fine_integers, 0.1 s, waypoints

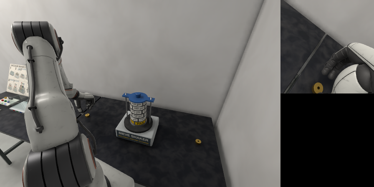R 504 508 66, -1 -1 -100, 99 15 -1, 48, tips 21 32 177, 33 101 178, 9 101 178, -14 57 94, -31 55 85. Base. Camera -13 -227 671, 77 39 -50, 45 -89 0
50448,50792,6616,-20432,-23849,179,4753,2144,3211,17652,3329,10071,17788,878,10118,17787,-1401,5725,9401,-3051,5507,8461,0,0,0

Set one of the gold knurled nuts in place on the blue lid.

50406,50876,5416,-20434,-23848,181,4656,2163,3221,17661,3326,10021,17806,878,10015,17789,-1404,5731,9422,-2961,5533,8385,40,-53,-1
